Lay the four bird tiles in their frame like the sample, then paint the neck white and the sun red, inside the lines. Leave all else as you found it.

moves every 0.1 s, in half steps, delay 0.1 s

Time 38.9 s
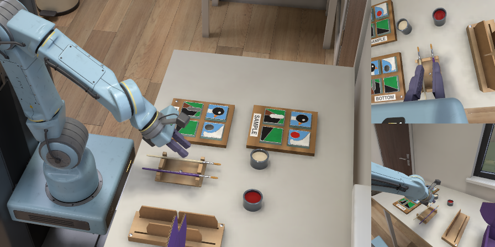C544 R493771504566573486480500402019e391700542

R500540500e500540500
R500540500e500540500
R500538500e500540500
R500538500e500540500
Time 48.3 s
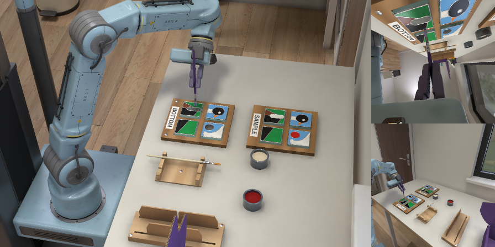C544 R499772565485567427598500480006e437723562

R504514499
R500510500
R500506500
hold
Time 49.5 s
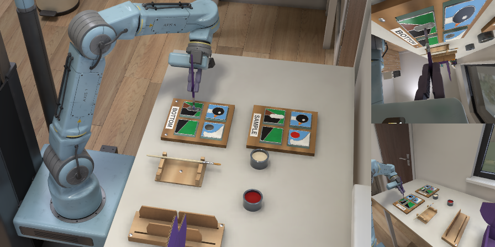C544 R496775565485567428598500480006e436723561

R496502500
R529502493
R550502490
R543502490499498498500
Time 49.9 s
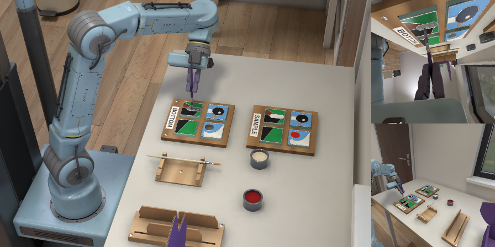C544 R498775565484567428598501480006e436723561

R509502496
R472502504
R450502510
R452502509
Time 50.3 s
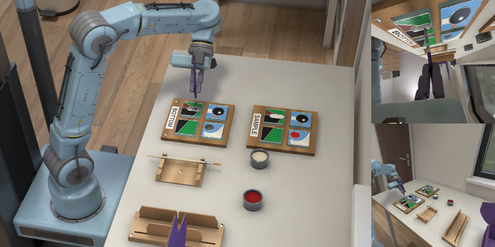C544 R497775565486567427598500481006e437723561

R490502502
R529502493
R552502489
R545502490
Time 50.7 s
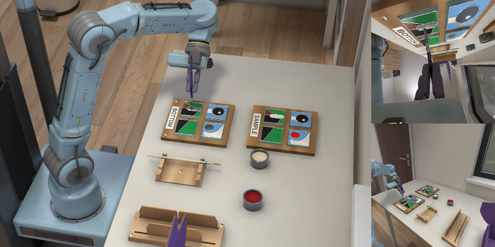C544 R498775565485567428598501481006e436723561

R509502496
R470502505
R448502511
R452502509
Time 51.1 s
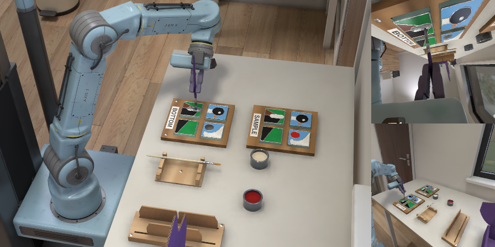C544 R497775565486567427598500481006e437723561

R488502502
R526502495
R548502491
R545502490
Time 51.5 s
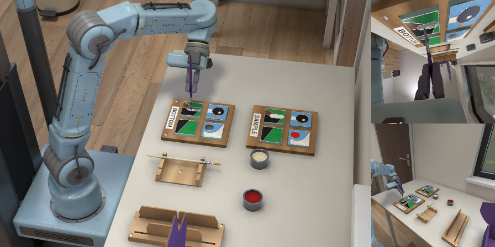C544 R497775565485567427598501481006e435723561

R529502493
R512502498499500498500
R502502499
hold
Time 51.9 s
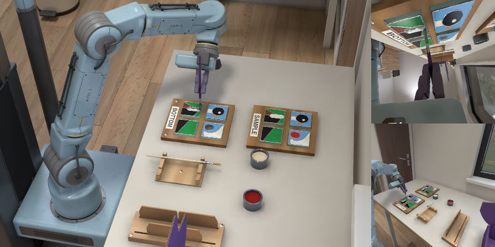C544 R502775564485567427598501480006e440724562

R498502501
R481502505
R461502510497500499500
R451502512498500501500
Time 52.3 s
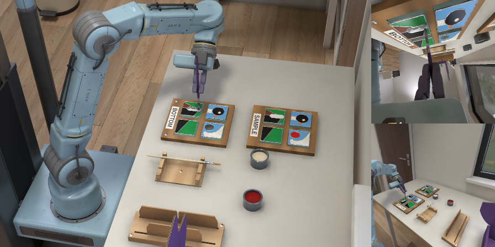C544 R499775565486567427598500480006e438724562

R459504511
R493504503
R530504495
R552502491
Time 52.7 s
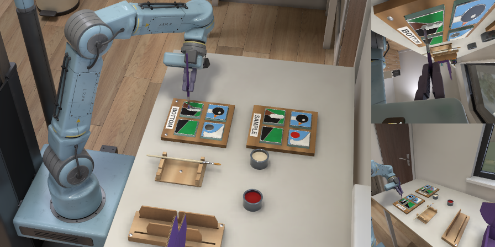C544 R495775566485566426598501481006e434722561

R548502491
R510502498
R471502507
R448502511
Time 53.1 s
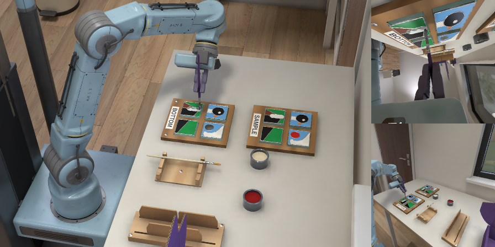C544 R502775565485566426598500480006e439724563

R453502511
R489502504
R530502495
R552502489
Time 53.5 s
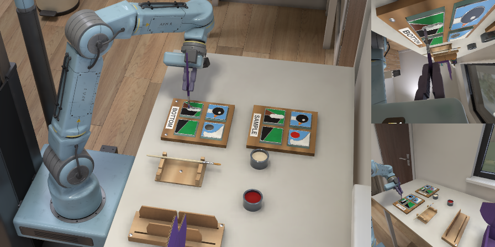C544 R495775567485566427598501481006e435723561

R549502488
R512502498
R472502506
R448502511
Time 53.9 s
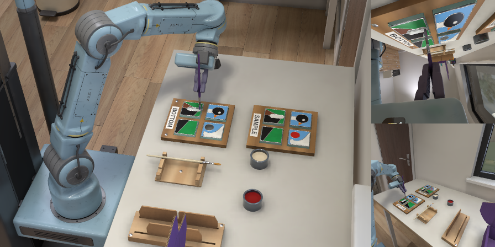C544 R501775565485566426598500480006e440725563

R452502509
R488502502
R526502497
R544502492
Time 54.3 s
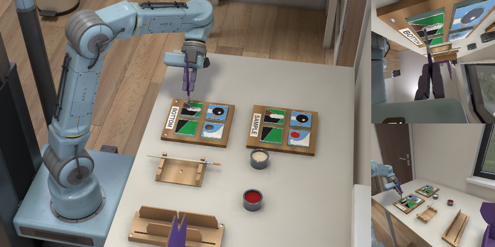C544 R495775567485566427598501481006e435723561

R545502490
R529502493
R512502498
hold
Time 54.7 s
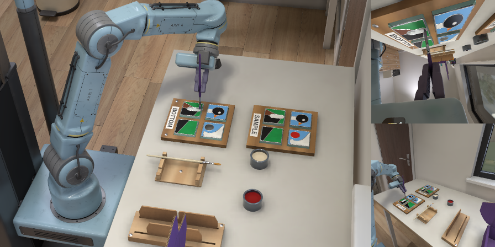C544 R502775565485566427598501480006e440725563

hold
R482502504
R462502508
R451502512498500501500
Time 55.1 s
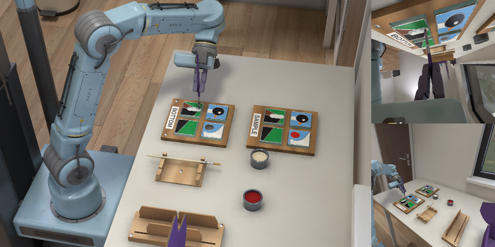C544 R500775566485566427598500480006e439724563

R460502508
R493502503
R530502495
R550502490
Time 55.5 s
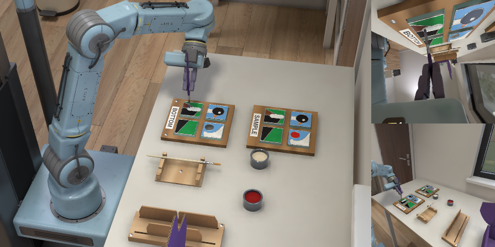C544 R494775567485566426598500481006e435723562

R545502490
R512502498
R474502505
R452502509
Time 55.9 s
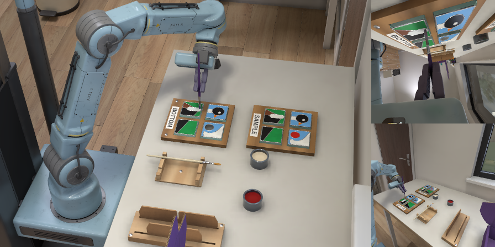C544 R501775566485565426598500480006e440725564

R455502510
R487502505
R522502496
R541502491
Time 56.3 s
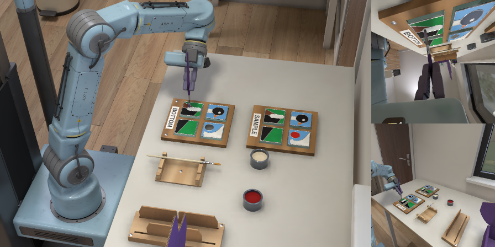C544 R495776567485565426598501480006e435723562

R541502489
R525502493
R511500496
R504492499
